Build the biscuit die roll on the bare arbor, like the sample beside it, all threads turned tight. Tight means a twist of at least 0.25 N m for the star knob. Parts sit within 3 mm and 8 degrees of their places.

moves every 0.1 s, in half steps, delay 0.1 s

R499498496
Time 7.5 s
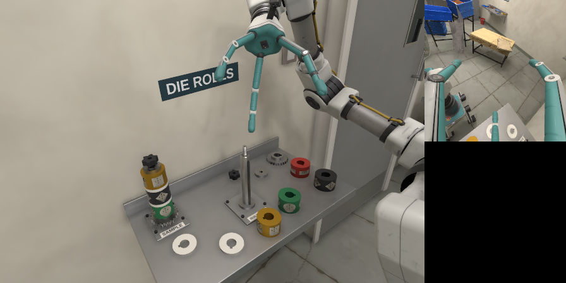C529 R520540356484554418408522533175t500404700i583548700m417548700e585569442

R500494494
R502482493e499490493
R504464489501500502500e500474484
R504444489e501458476
R504430489e502444472
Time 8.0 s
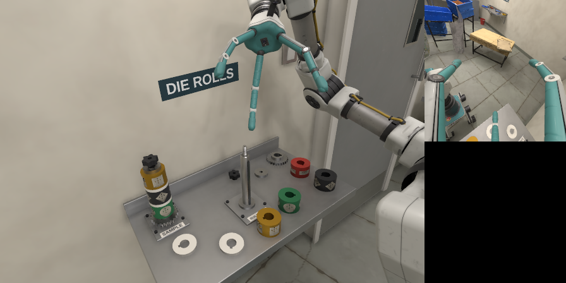C529 R520537356484554417408522532175t500404700i583548700m417548700e585567441

R500424494e503436469
R497428497e502436472
R499434498e506442476
R499440498e506446479
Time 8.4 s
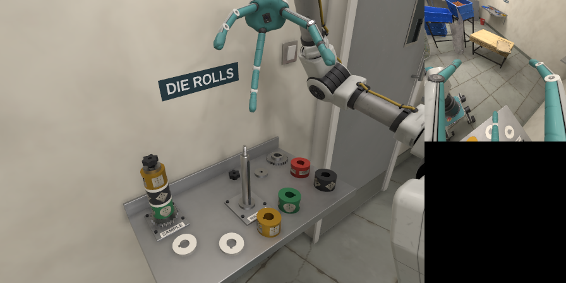C529 R521527355483554418408521533175t500404700i583548700m417548700e585558436

R497440500e506444479
R497438500e503442479
R496440501e503444479
R496448501e504452483
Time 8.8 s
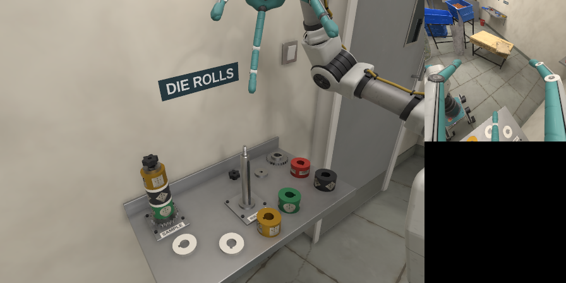C529 R521516355483554418408521533175t500404700i583548700m417548700e586548433

R496464501e501468489
R496482501499500498500
hold
R497498500
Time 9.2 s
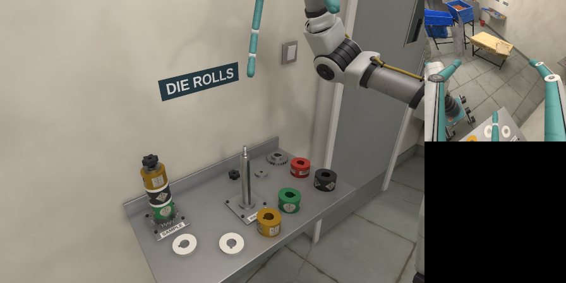C529 R520510356483554418408521532175t500404700i583548700m417548700e586542431

hold
hold
hold
hold
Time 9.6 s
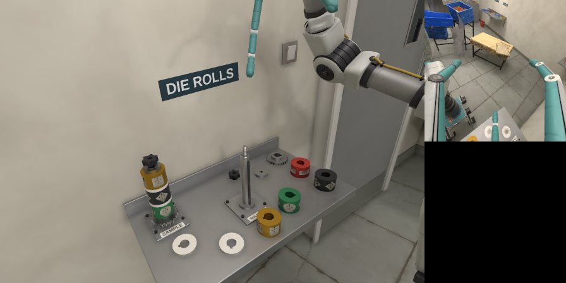C529 R520510356484554417408522532175t500404700i583548700m417548700e586542431

B498505500
B494515500
B488530499
B483543499
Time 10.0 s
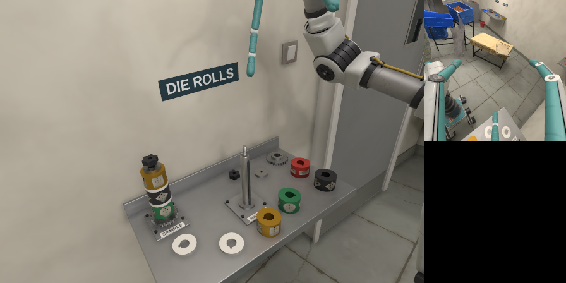C529 R520509355484553417408522532175t500404700i583548700m417548700e585542428

B479553498
B478557498
B478557498
B479552499
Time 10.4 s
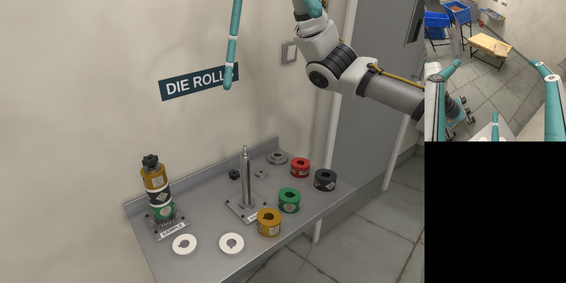C529 R506510336483554418408522533175t500404700i583548700m417548700e571542410

B482543499
B486532499
B492519500
hold
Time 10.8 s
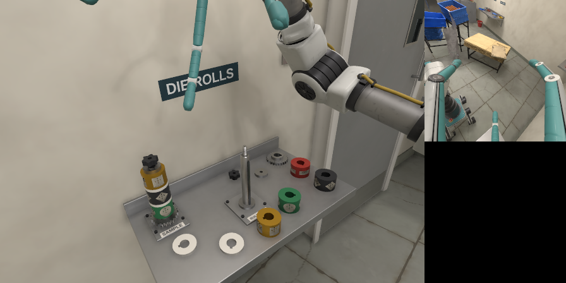C529 R493510319483554418408522533175t500404700i583548700m417548700e561542394

hold
hold
hold
hold
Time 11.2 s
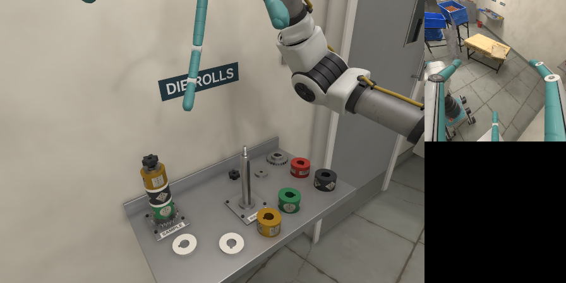C529 R494509320483554417408522533175t500404700i583548700m417548700e561543394

hold
hold
hold
hold
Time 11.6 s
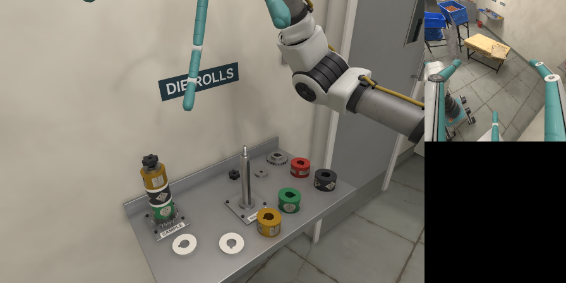C529 R493510319483554417408522533175t500404700i583548700m417548700e560542393

hold
hold
R499502498503500500500
R497514503510502505500e511496507
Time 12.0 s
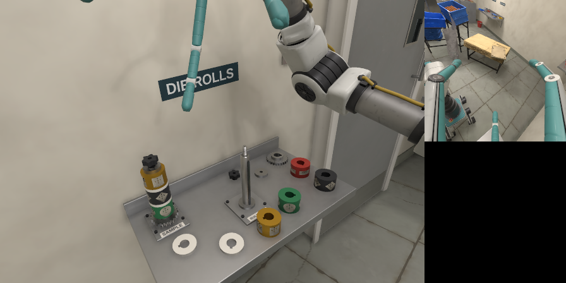C529 R493509319483554417408522533175t500404700i583548700m417548700e560542393

R493532514522504513500e527492516
R491554529535504523500e547482528
R490576550550504528500e565472534
R492598575564502532500e583466539
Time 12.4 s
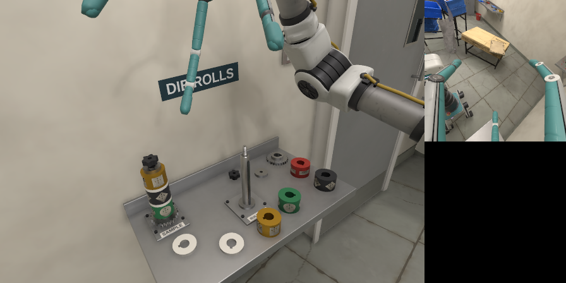C529 R492514321479560423408514536175t500404700i583548700m417548700e563541395

R500614599578498533500e604464543
R514628625588492533500e624460544
R529634649593486526500e634462541
R547634667596478518500e648462535
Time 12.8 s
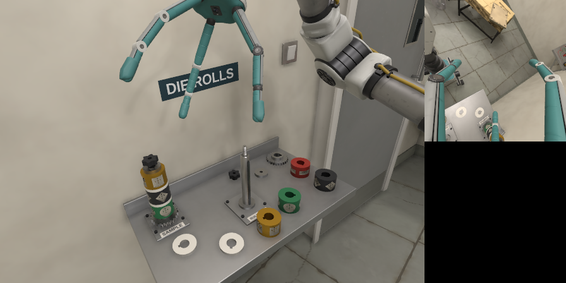C529 R491532337466580450408483535175t500404700i583548700m417548700e578536401

R568632673593474508500e651466527
R587626670588468499500e652472518
R599616657579466491500e645480511
R605604639569466486500e634488504
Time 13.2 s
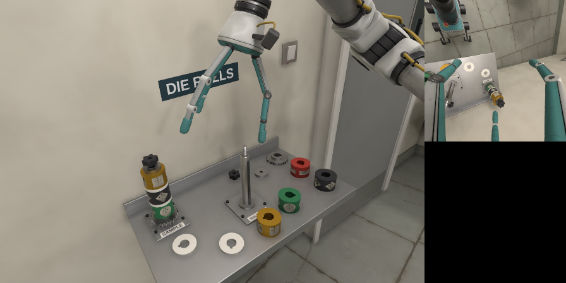C529 R500555367463592489407464509175t500404700i583548700m417548700e601530406

R603590615558468482500e618496500
R593574589545472482500e603496494
R576558564533478483500e580502495
R553538541521484488500e556502495
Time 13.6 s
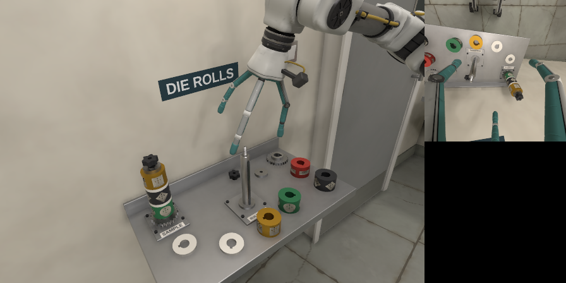C529 R517570389470594515406473481175t500404700i583548700m417548700e621528406

R530522519e530500495
Re517502499
hold
R500498497502500499500
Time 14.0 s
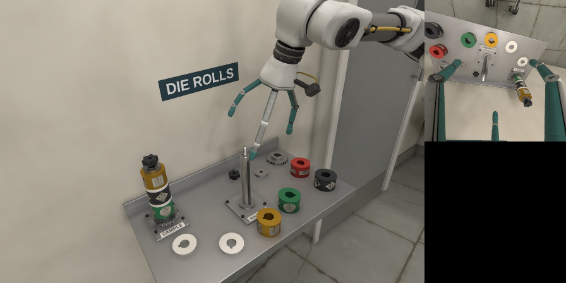C529 R524576395474594522406480472175t500404700i583548700m417548700e628528405

hold
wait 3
R498496494
hold
R496496493
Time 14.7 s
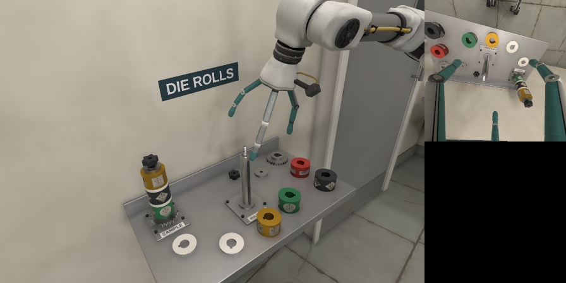C529 R524576395474594522406481472175t500404700i583548700m417548700e627528405

R498496494
hold
hold
hold
R507510515t500504500i496498500m504498500
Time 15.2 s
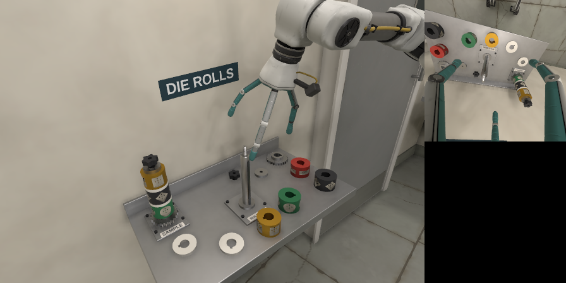C529 R524575395474594522406481472175t500404700i583548700m417548700e627528405

R514524535t500510500i491495500m509495500
R527548566502498499500t500512500i490494500m510494500
R536564592504496499500t500511500i490494500m510494500
R543578610506494498500t500511500i490494500m510494500
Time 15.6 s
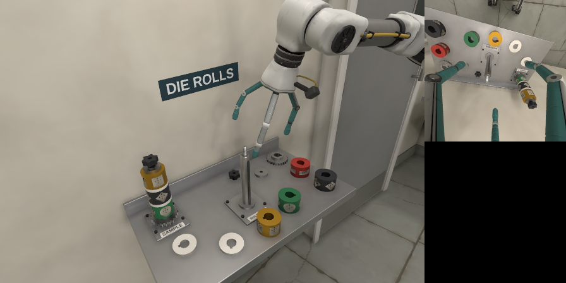C529 R526580401474594522406481471156t500415700i573542700m427542700e630531406

R547584620509492498500t500511500i490495500m510495500
R548586625512490495500t500511500i490495500m510495500e570566499
R549586626513488494500t500511500i490494500m510494500e561558495
R549586626512486492500t500511500i491494500m509494500
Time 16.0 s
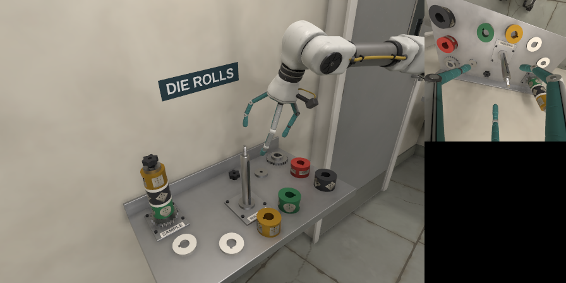C529 R534593421475593525407484466128t500429700i561536700m439536700e640542407

R549586626508486491500t500511500i491494500m509494500
R548586627502484487500t500511500i490494500m510494500
R547586630497486484500t500511500i490494500m510494500
R546586631492484481500t500503500i498499500m502499500
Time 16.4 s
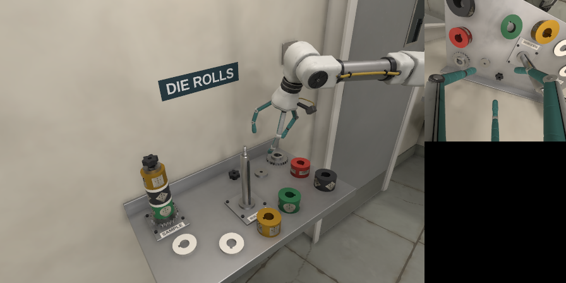C529 R542607441478594526410490458100t500444700i549528700m451528700e647550406

R546586631486486478500t500512499i486492499m514492499e466522513
R546586631481484477500t500502500i498499500m502499500
R543584631478486477500t500504500i496498500m504498500
R545588630479486478500
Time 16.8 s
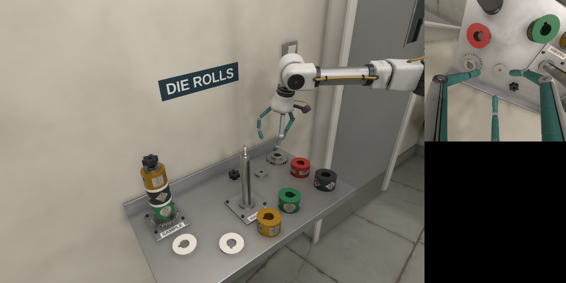C529 R550621462487598516413496451080t500452699i540523700m460523700e642554408

R544590626483488483500
R542592614488492486500
R537590597
R527578566499498496500
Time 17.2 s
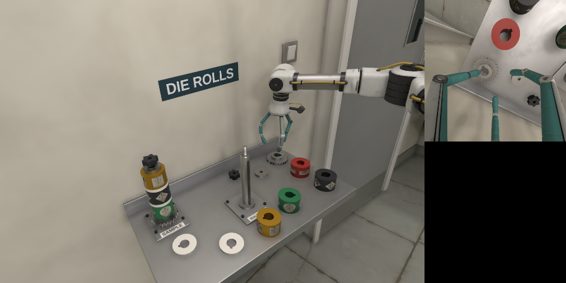C529 R557636481496600504416499446082t500452700i541524700m459524700e627559412

R515564537e463530503
R506544513
R503528503
hold
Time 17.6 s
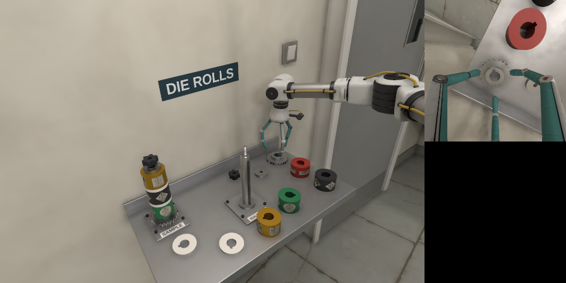C529 R560647488497600504416499446082t500452700i541524700m459524700e620564413

hold
hold
hold
R502512496t500503500i498499500m502499500
R502524496t500505500i496497500m504497500
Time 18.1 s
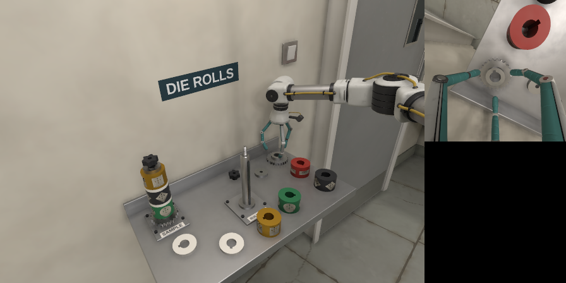C529 R560648488497600504416500446082t500452700i541524700m459524700e620565413

R502534496t500505500
R500532497t500505500i496497500m504497500
R500524497t500505500i495498500m505498500
R502516496t500505500i495498500m505498500
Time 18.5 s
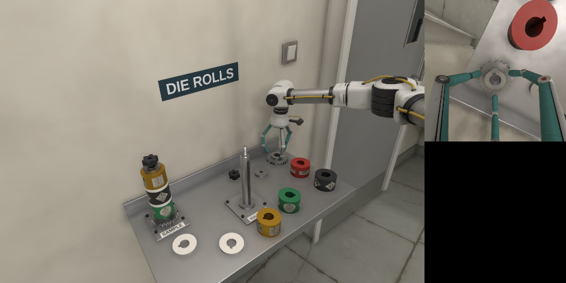C529 R560653488497600504416500446072t500458700i537521700m463521700e620567413

Rt500505500i495498500m505498500
R499500496t500505500i495497500m505497500
Rt500505500i495497500m505497500
Rt500505500i495497500m505497500
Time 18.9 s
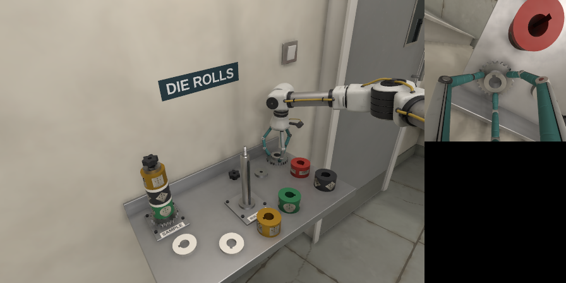C529 R560655488497600504416500446059t500464700i531518700m469518700e620568413

Rt500505500i495497500m505497500
Rt500501500i495497500m505497500
Rt500506498i494496498m506496498
Rt500517496i481489494m519489494
Rt500527492i468482488m531482488
R500496497t500529491i465480486m535480486
